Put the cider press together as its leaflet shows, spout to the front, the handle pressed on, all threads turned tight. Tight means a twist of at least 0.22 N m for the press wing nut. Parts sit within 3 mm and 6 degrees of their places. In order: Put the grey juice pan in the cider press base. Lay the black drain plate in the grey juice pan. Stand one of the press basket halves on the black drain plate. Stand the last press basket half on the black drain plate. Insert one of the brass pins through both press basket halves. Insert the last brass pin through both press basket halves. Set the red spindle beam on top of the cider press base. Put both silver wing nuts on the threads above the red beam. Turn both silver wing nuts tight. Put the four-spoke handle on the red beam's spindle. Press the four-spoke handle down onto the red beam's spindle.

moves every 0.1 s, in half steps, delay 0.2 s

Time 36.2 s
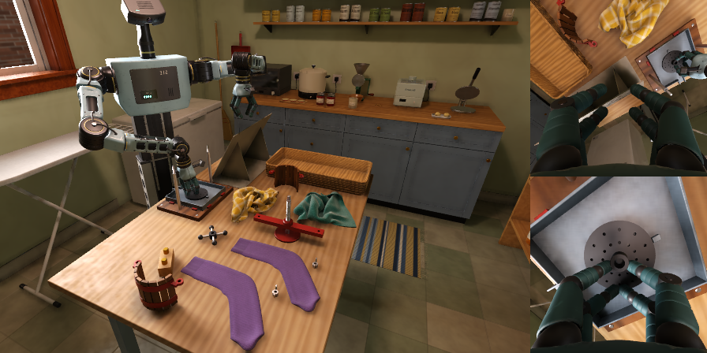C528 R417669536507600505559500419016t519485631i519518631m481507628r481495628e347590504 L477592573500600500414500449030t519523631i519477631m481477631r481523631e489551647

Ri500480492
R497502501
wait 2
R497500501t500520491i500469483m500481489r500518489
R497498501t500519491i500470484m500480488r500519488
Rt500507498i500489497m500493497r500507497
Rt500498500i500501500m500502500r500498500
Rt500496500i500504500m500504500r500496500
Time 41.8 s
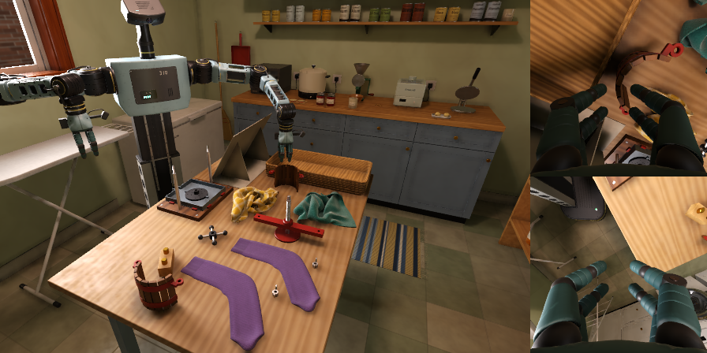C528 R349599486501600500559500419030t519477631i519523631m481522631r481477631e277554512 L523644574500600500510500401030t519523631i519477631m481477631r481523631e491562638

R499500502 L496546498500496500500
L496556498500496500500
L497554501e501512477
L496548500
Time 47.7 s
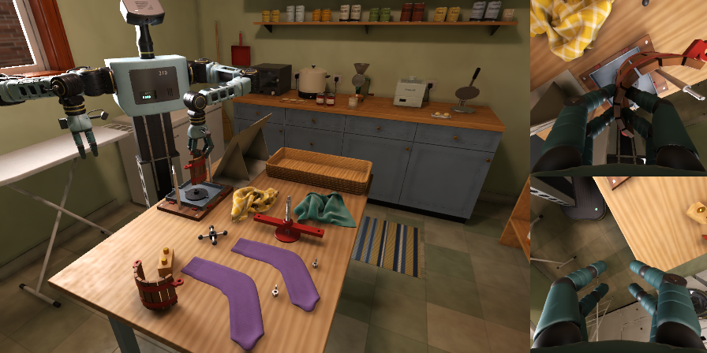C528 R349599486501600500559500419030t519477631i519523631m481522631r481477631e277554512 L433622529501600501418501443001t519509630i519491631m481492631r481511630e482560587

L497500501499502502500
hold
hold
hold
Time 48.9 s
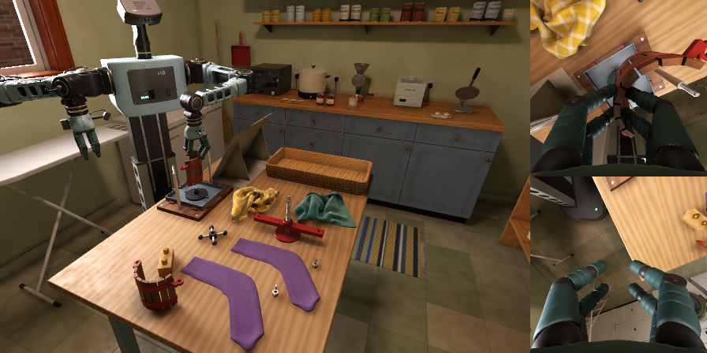C528 R353599482500600500566500425030t519477631i519523631m481522631r481477631e279554500 L432623531500600501422500437001t519509630i519491631m481492631r481511630e476560592

B499462563
B499458570
B499455575
B499452580
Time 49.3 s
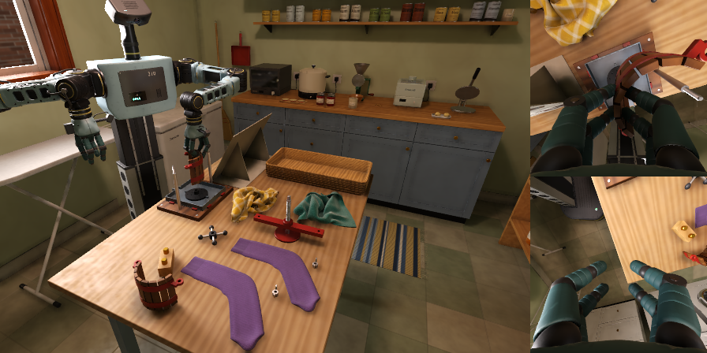C528 R364599472501600500580500440030t519477631i519523631m481522631r481477631e286554479 L431623536500600501436500423001t519509630i519491631m481492631r481511630e464560603

B499450583
B500449585
B500448587
B500448587
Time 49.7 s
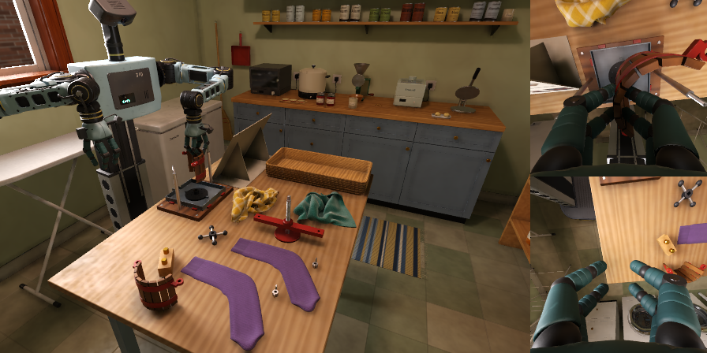C528 R377599464501600500590500457030t519477631i519523631m481522631r481477631e302554452 L429623540500600500453500412001t519509630i519491631m481492631r481511630e446560614

B500448587
B500449585
B499450583
B499453579
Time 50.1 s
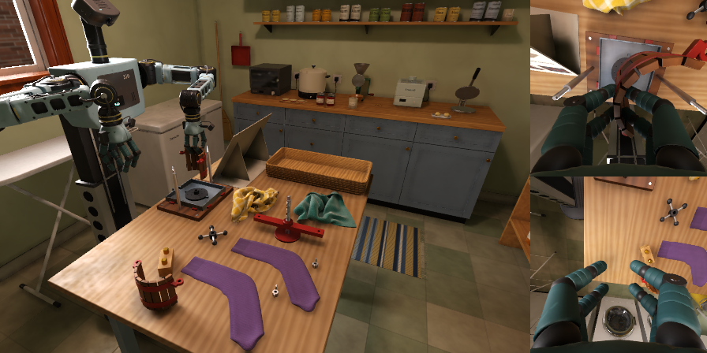C528 R395599458500600500598500481030t519477631i519523631m481522631r481477631e325554428 L427623545499600500476500403001t519509630i519491631m481492631r481511630e425560621

B499456574
B499459568
B499462562
B499467555
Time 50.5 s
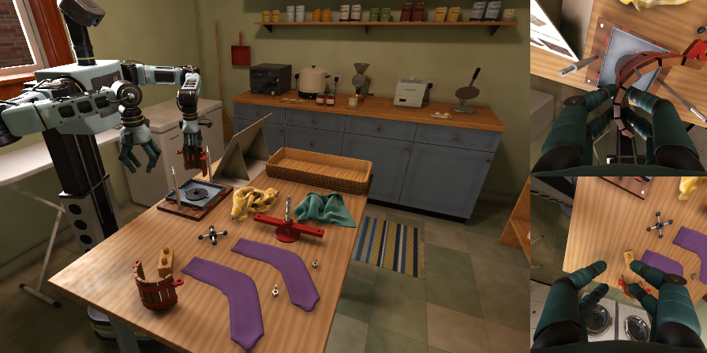C528 R411599457500600501600500502030t519477631i519523631m481522631r481477631e349554413 L423623549499600500498500400001t519509630i519491631m481492631r481511630e405560623

B499472548
B499477539
B499482530
B499487521
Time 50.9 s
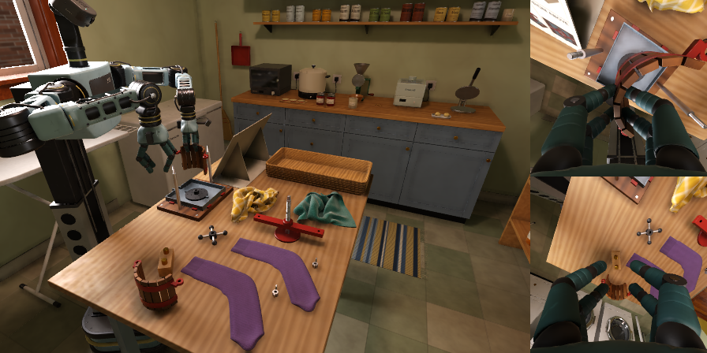C528 R421599459500600501599500516030t519477631i519523631m481522631r481477631e366554406 L421623551499600500512500401001t519509630i519491631m481492631r481511630e392560622

B499493512
Lt501467476i499547450m499546449r499453453
hold
hold
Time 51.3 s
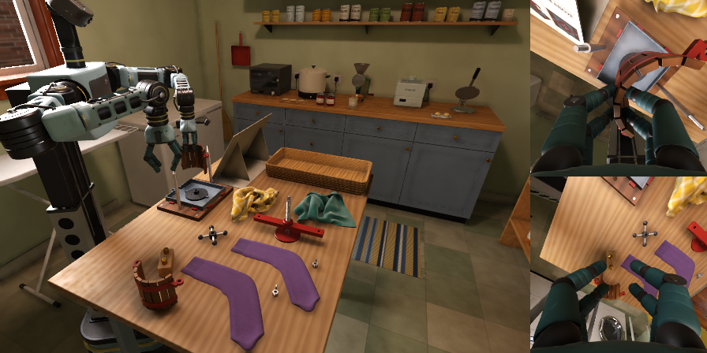C528 R424599459500600501598500520030t519477631i519523631m481522631r481477631e371554405 L420623552499600500516500401001t519509630i519491631m481492631r481511630e388560621

hold
hold
hold
L499534502
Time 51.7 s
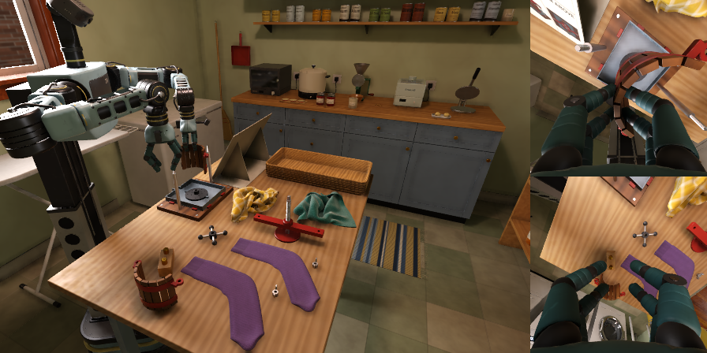C528 R424599460500600501598500520030t519477631i519523631m481522631r481477631e371554405 L420623552499600500516500401001t519509630i519492631m481492631r481511630e388560621

L501572507498502499500
L502604510499504497500
L502610510
L501584507501504498500
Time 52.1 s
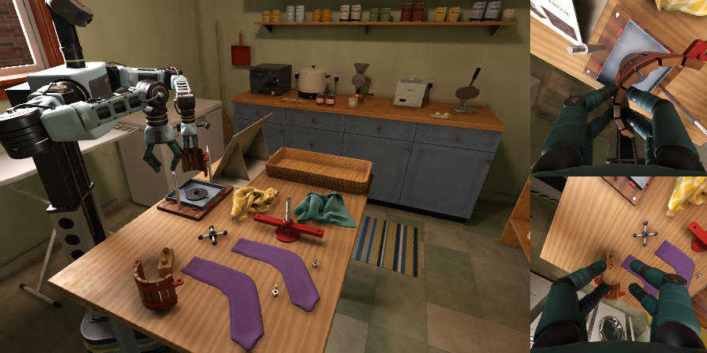C528 R424599459500600501598500520030t519477631i519523631m481522631r481477631e371554405 L420631552499600500515500401001t519509630i519492631m481492631r481511630e388564621

L498550504
hold
hold
hold
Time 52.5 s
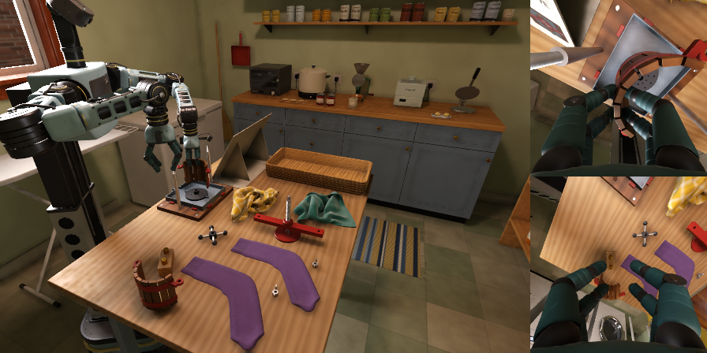C528 R424599459500600501598500520030t519477631i519523631m481522631r481477631e371554405 L421642553500600501513501401001t519509630i519492631m481492631r481511630e388568619

hold
L497498501498500499500
hold
L497502501
L498508504
L500516504500500500500
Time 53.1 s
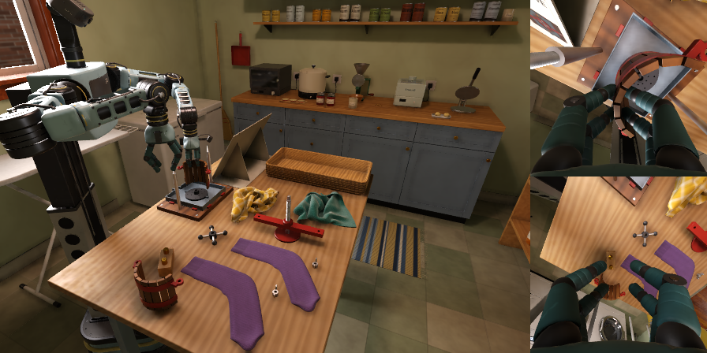C528 R424599459500600501598500520030t519477631i519523631m481522631r481477631e371554405 L421642553500600500513500401001t519509630i519492631m481492631r481511630e388569619

L500524506502500501500
L498530504
L498534504
L497532501
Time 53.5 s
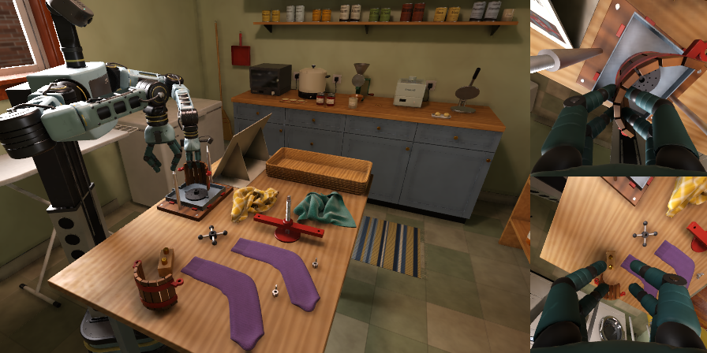C528 R424599459500600501598500520030t519477631i519523631m481522631r481477631e371554405 L421646553499600501513501401002t519509630i519492631m481492631r481511630e388570619

L497528501
L497522501
L497520503
L497514501
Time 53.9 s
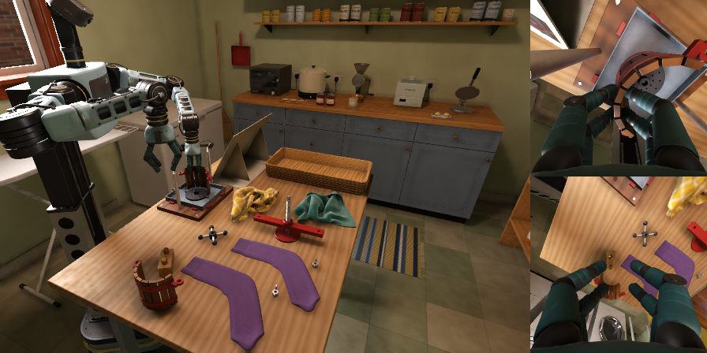C528 R424599459500600501598500520030t519477631i519523631m481522631r481477631e371554405 L421650553499600501513501401002t519509630i519492631m481492631r481511630e388572618

L496510498
L495504496
hold
hold
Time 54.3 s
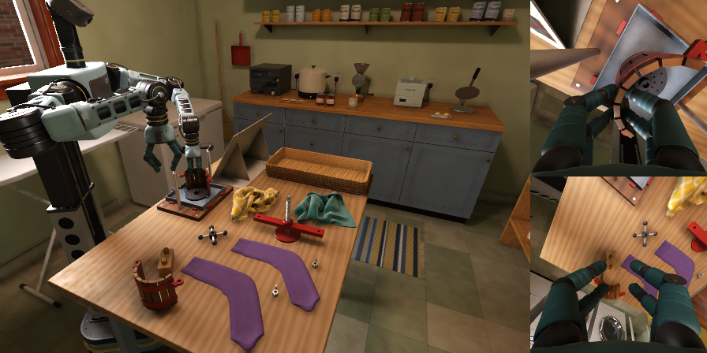C528 R424599459500600501598500520030t519477631i519523631m481522631r481477631e371554405 L421652553500600501513501401001t519509630i519492631m481492630r481511630e388573617

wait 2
Lt501474484i499541466m499540465r499460468
Lt500490496i500517492m500517491r500484492
Lt500501500i500499500m500499500r500501500
Lt500503500i500497500m500497500r500503500
Lt500504500i500495500m500495500r500504500
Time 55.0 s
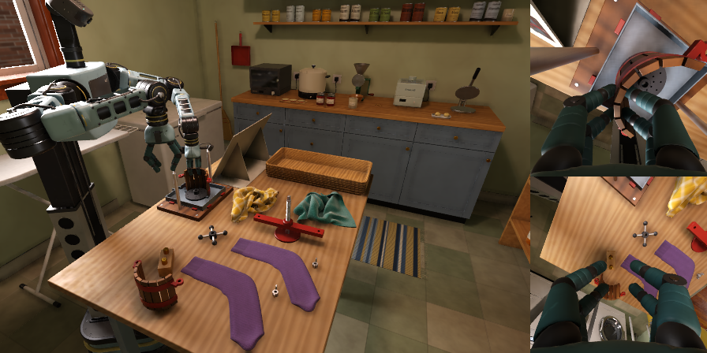C528 R424599459500600501598500520030t519477631i519523631m481522631r481477631e371554405 L421652552500600501513501401004t518511630i519491631m481491631r481512630e388573617

Lt500509500i500490500m500489500r500508500
Lt500510501i500490500r500508500
Lt500505501i500494500m500493500r500504500
Lm500498500
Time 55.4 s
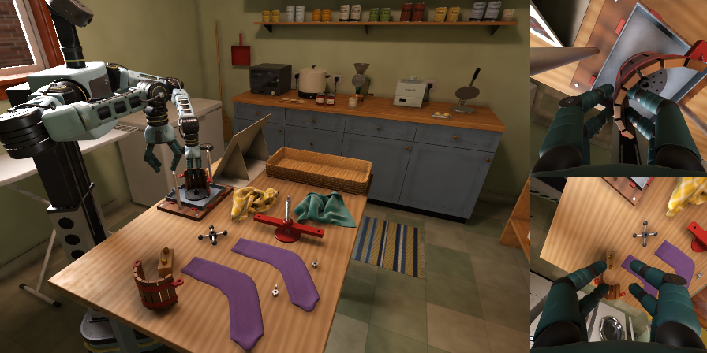C528 R424599459500600501598500520030t519477631i519523631m481522631r481477631e371554405 L421653553499600501513501401024t518521631i519481631m481481631r481520631e388574617

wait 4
L498500504
L498502506
hold
hold
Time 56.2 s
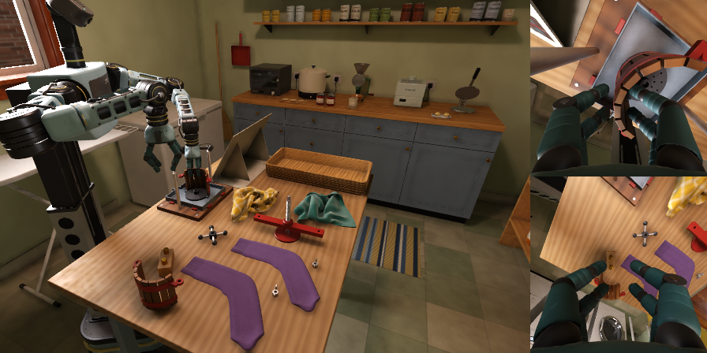C528 R424599459500600501598500520030t519477631i519523631m481522631r481477631e371554405 L421653553499600501513501401024t518521631i519480631m481480631r481520631e388574617

hold
hold
R494512482500496500500 L497478501
R490528461500492500500 L497454501
R485550433500486500500 L497422503
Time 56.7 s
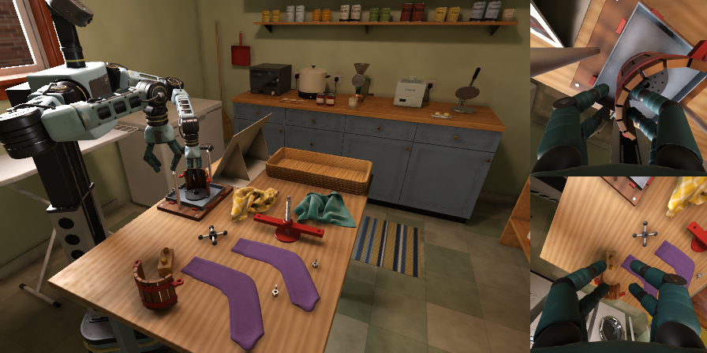C528 R424600459500600501598500520030t519477631i519523631m481522631r481477631e370554404 L421652553499600501513501401024t518521631i519480631m481480631r481520631e388573617

R481564412500482500500 L496402509
R477574399498480499500 L490396535
R478578393498480499500 L487402568
R478578393498480499500 L481414601
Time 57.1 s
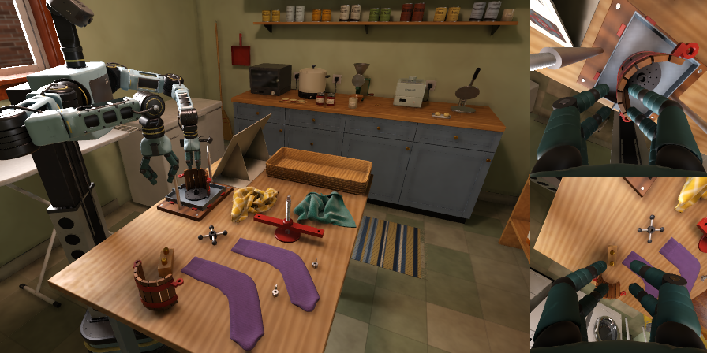C528 R422608447500600501596500528030t519477631i519523631m481522631r481477631e360553402 L421640554500600501513501401024t518521631i519480631m481480631r481520631e387568621

R478578393498478499500 L478424625
R479578391498478499500 L475432637
R477580390498478499500 L475434641
R478580389498478499500e468498499 L473436641t500492497i500512496m500512496r500489497e400460584
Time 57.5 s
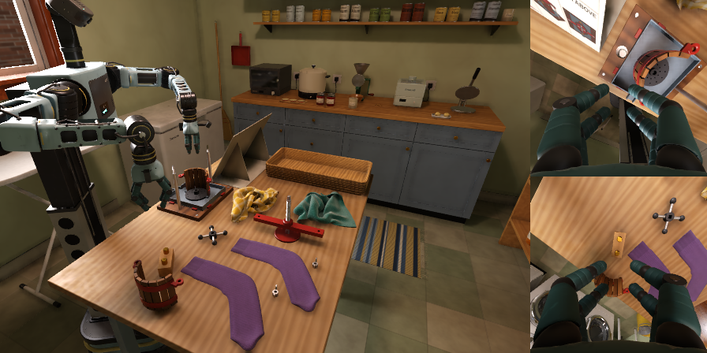C528 R419622429500600501592500540030t519477631i519523631m481523631r481477631e350552401 L418626573500600500513500401024t518521631i519480631m481480631r481520631e378561634

R478580389498480499500 L473436641500502500500t500498500i500502500m500502500r500498500
R479580389498478499500 L473436641t500489496i500517494m500516494r500484494
R478578393498480499500 L474436643t500502502i500496502m500496502r500503502
R480570403498482499500 L474438643499500502500t500503501r500504502
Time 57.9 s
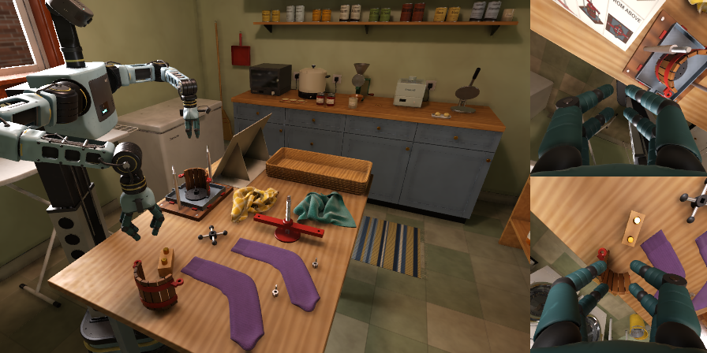C528 R416635412499600501586500550030t519477631i519523631m481523631r481477631e346551401 L414616594501600500513500401007t518513629i519490628m481489628r481511628e362556647

R484556419498484499500 L474438643
R488538447 L474438643
L473438641m500498500
L475444626
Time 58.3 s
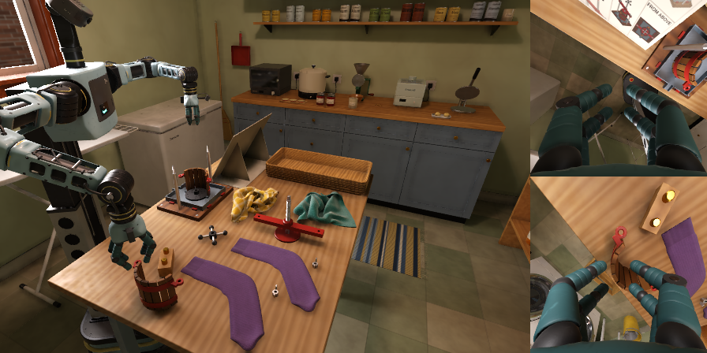C528 R414643400499600501582500557030t519477631i519523631m481523631r481477631e347552401 L411608612500600499513499401019t518518631i519483631m481483631r481517631e346554653

L479452606
L485468572
hold
L495492517
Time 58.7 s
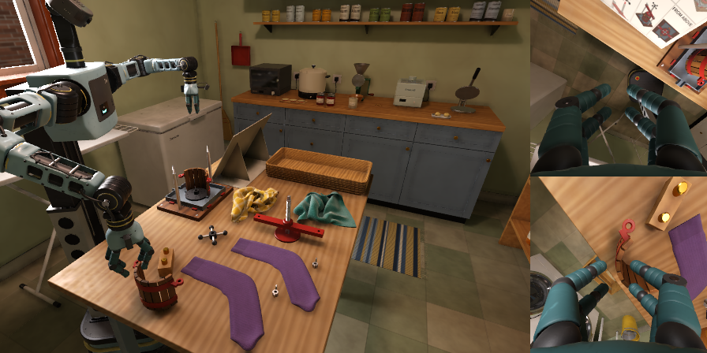C528 R413644399500600500582500557030t519477631i519523631m481523631r481477631e347552401 L408600630500600499513499401020t518518631i519482631m481482631r481518631e336553655

hold
hold
R498498499
R498500499
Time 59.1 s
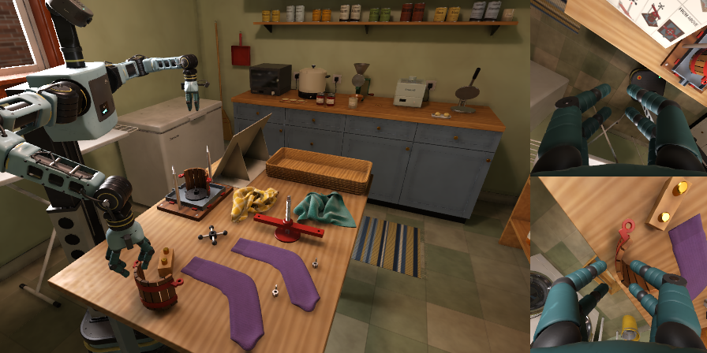C528 R414644399500600500582500557030t519477631i519523631m481523631r481477631e347552401 L408599632500600500513500401020t518518631i519482631m481482631r481518631e335553655

R497514501
R498528504
R498546504
R498554504
R497554501
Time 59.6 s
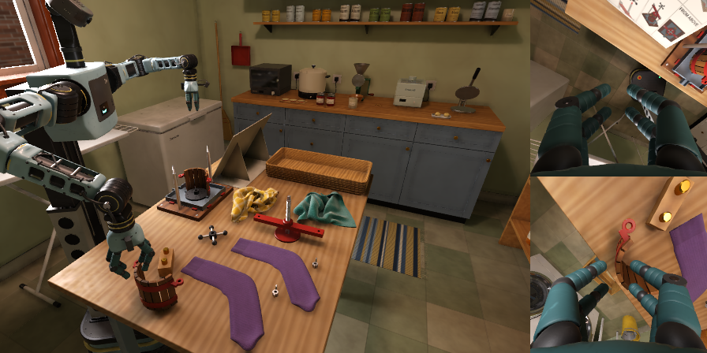C528 R414647399500600500582500557030t519477631i519523631m481523631r481477631e349552401 L408599632500600500513500401020t518518631i519482631m481482631r481518631e335553655

R497548501499500497500
R497538501
R497528501
R497518501
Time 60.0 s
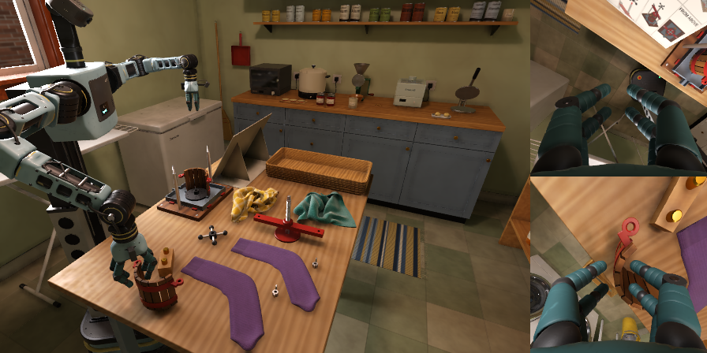C528 R414655399500600500582500557030t519477631i519523631m481523631r481477631e353554401 L408599632500600500513500401020t518518631i519482631m481482631r481518631e335553655

R497508501500500500500
hold
Rt500504500i500495500m500495500r500505500
hold
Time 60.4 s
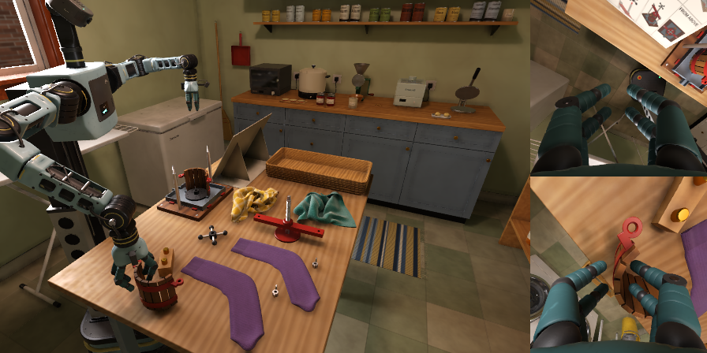C528 R414658400500600500582500557030t519477631i519523631m481522631r481477631e354554401 L408599632500600500513500401020t518518631i519482631m481482631r481518631e335553655

Rt500504500i500495500m500495500r500505500
Rt500504500i500495500m500495500r500505500
Rt500504500i500495500m500495500r500505500
Rt500504500i500495500m500495500r500505500
